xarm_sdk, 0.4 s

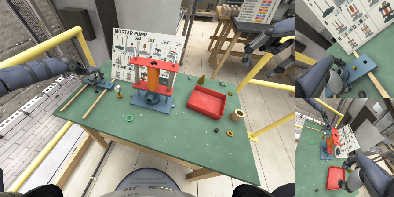R 376 -292 1090, 0 1 -100, 83 56 0, 37, tips 15 21 124, 23 73 125, 6 73 126, -10 40 66, -22 39 60. L 658 315 785, 0 0 -100, -95 31 0, 50, tips 15 -15 124, 24 -80 125, 7 -80 125, -10 -40 63, -21 -39 57. Base. Camera 127 0 1261, 64 0 -77, 0 -100 0
right.set_servo_cartesian([376.3, -292.5, 1090.2, 179.8, -0.2, 124.3])
right.set_gripper_position(329)
right.move_thumb(14.9, 20.6, 124.4)
right.move_index(23.3, 73.0, 125.2)
right.move_middle(6.0, 72.6, 125.5)
right.move_ring(-10.2, 40.1, 65.7)
right.move_little(-21.6, 39.0, 59.9)
left.set_servo_cartesian([657.9, 314.5, 784.5, -179.8, 0.1, -108.2])
left.set_gripper_position(447)
left.move_thumb(15.3, -14.5, 124.4)
left.move_index(23.9, -79.9, 125.5)
left.move_middle(6.5, -80.1, 124.9)
left.move_ring(-9.6, -40.0, 63.0)
left.move_little(-21.3, -39.4, 57.2)
base.move(0.0, 0.0, 0.0)

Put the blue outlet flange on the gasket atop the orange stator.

right.set_servo_cartesian([376.3, -292.7, 1090.1, 179.7, -0.2, 124.3])
right.set_gripper_position(327)
right.move_thumb(15.2, 21.0, 124.4)
right.move_ring(-10.2, 40.0, 65.7)
right.move_little(-21.4, 39.1, 60.0)
left.set_servo_cartesian([654.8, 303.9, 826.4, -179.6, 0.1, -108.2])
left.set_gripper_position(312)
left.move_thumb(17.2, -44.2, 117.4)
left.move_index(22.8, -64.0, 122.5)
left.move_middle(5.6, -65.2, 121.0)
left.move_ring(-9.5, -40.0, 58.2)
left.move_little(-20.9, -39.4, 54.4)
base.move(0.2, 0.0, 0.0)
